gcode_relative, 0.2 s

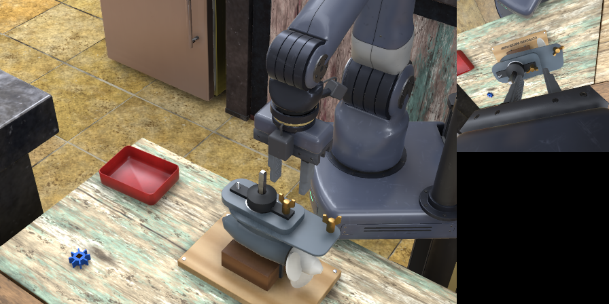R 245 264 1059, -1 -1 -100, -81 59 1, 42. Camera 351 1047 1790, -1 -76 -65, -100 1 0

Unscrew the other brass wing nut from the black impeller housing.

G91 G1 X2.0 Y-0.2 Z-25.0 A0.0 B-0.1 C-3.8 S42.2
